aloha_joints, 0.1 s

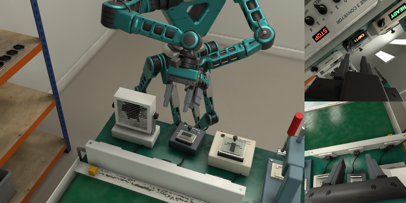R joints 111 48 -109 90 -114 84 87, 584 -359 1014, 43 -44 -79, -71 -71 1, 54. L joints 65 -1 -117 96 -23 -68 -120, 413 -178 817, 78 -58 -23, 54 43 72, 30. Torso joints 152. Camera 1281 -761 1741, -68 31 -66, 41 91 1
[1.128, -0.012, -2.043, 1.673, -0.410, -1.195, -2.098, 0.32, 1.931, 0.841, -1.903, 1.574, -1.996, 1.469, 1.524, 0.58, 0.152]

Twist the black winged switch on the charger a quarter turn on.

[1.131, -0.005, -2.043, 1.690, -0.409, -1.206, -2.103, 0.32, 1.931, 0.841, -1.903, 1.574, -1.996, 1.469, 1.525, 0.58, 0.152]
